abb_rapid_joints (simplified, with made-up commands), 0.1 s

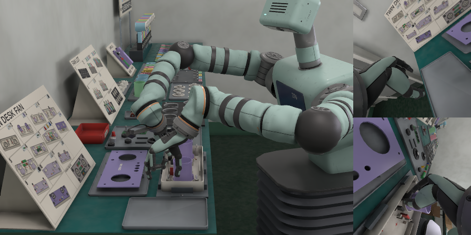R joints 113 39 -105 83 -111 132 -72, 480 -142 46, -37 14 -92, -27 -96 -4, 5, tips 13 27 104, 13 51 106, 5 37 55. L joints 89 76 -64 115 90 -87 90, 569 220 132, 0 0 -100, -100 0 0, 36, tips 13 -6 104, 13 -73 105, 5 -36 62. Torso joints 152. Base. Camera 781 1331 618, -21 -93 -29, -98 22 -1
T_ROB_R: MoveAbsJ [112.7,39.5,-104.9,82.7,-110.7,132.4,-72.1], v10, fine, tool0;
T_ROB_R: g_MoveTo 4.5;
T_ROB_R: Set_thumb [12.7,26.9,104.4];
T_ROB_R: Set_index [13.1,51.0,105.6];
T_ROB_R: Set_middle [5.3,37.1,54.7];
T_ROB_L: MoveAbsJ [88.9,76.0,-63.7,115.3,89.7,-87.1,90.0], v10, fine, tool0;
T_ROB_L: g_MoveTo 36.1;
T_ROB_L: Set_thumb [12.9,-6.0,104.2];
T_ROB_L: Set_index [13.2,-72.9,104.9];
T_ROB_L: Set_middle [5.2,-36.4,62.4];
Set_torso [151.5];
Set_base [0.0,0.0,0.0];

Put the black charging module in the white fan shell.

T_ROB_R: MoveAbsJ [112.3,39.3,-104.8,82.7,-110.7,132.1,-71.6], v30, fine, tool0;
T_ROB_R: g_MoveTo 0.0;
T_ROB_R: Set_thumb [13.4,33.8,102.6];
T_ROB_R: Set_index [14.0,43.2,103.8];
T_ROB_R: Set_middle [5.2,37.1,54.6];
T_ROB_L: g_MoveTo 36.2;
T_ROB_L: Set_thumb [13.0,-5.8,104.2];
T_ROB_L: Set_index [13.2,-73.1,104.9];
T_ROB_L: Set_middle [5.1,-36.6,61.6];
Set_base [0.1,0.0,0.0];
